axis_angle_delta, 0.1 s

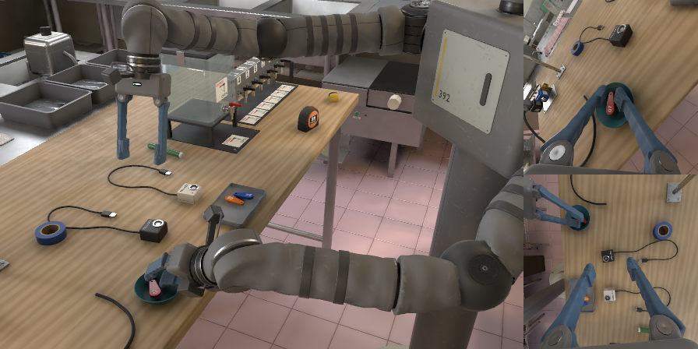R 731 -169 190, 18 23 -96, 81 -58 2, 64. L 747 18 32, 41 -70 -58, -74 11 -66, 16. Camera 808 734 663, -30 -80 -51, -94 35 -1

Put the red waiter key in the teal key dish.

right position: 0.0 0.0 0.0; rotation: -0.88 -0.44 -0.19 0.1
left position: -0.8 1.4 1.7; rotation: -0.46 -0.88 0.05 0.1
